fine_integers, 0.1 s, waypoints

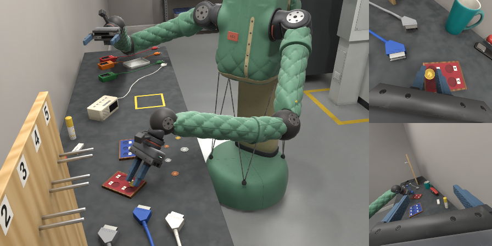R 744 -354 317, 90 44 -7, 44 -90 -2, 110. L 1091 131 43, 67 -11 -74, -16 -99 0, 25. Camera 1664 783 739, -69 -53 -50, -59 81 -3
74413,-35425,31706,-20404,-4465,-18885,11000,109055,13115,4307,28649,-2336,11133,2519

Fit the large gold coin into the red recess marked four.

74427,-35443,31653,-20400,-4478,-18893,11000,110030,10027,4005,28654,-2335,11126,2205
